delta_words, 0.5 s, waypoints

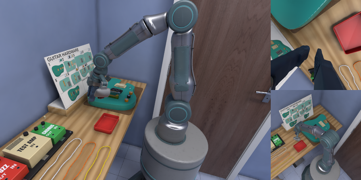R -204 450 697, -29 96 7, 44 20 -88, 19. Base. Camera 575, 4 47 88, 100 -9 0

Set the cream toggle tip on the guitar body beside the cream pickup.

R left 119 down 32 near 47 tipaway 24 ccw 43 tipright 7 B500500500
